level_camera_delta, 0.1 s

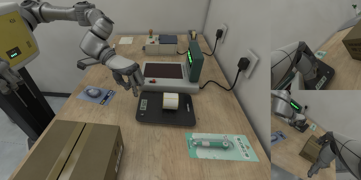R -332 169 261, 0 100 0, 99 0 -16, 104, tips 9 -10 133, 25 112 135, 7 113 135, -11 113 131. L -21 331 379, 36 90 -26, -73 44 52, 0, tips 23 -48 87, 19 -51 134, 6 -47 80, -11 -43 72. Camera 447, -4 64 77, 100 6 0

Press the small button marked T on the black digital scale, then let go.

R500500500 L476469517500500501500t500500500i500502500m500500500r500500500
